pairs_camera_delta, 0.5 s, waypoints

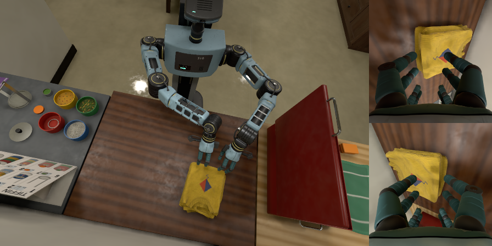R 92 175 874, -11 77 62, 18 -60 78, 50, tips 19 -33 131, 19 33 131, -19 33 131, -19 -33 131. L 192 205 872, -31 71 63, -18 60 -78, 50, tips 19 33 131, 19 -33 131, -19 -33 131, -19 34 131. Base. Camera 1783, 10 -38 -92

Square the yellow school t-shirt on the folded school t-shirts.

R: position x=+10 y=-33 z=-58 rotation rx=+6.0 ry=+1.7 rz=-0.1 grip=+1 thumb thumb_x=+0 thumb_y=+0 thumb_z=+0 index index_x=+0 index_y=+0 index_z=+0 middle middle_x=+0 middle_y=+0 middle_z=-1 ring ring_x=+0 ring_y=+0 ring_z=+0 | L: position x=+9 y=-34 z=-58 rotation rx=+5.9 ry=+1.7 rz=+0.0 grip=+1 thumb thumb_x=+0 thumb_y=+0 thumb_z=+0 index index_x=+0 index_y=+0 index_z=+0 middle middle_x=+0 middle_y=+0 middle_z=+0 ring ring_x=+0 ring_y=+0 ring_z=+0
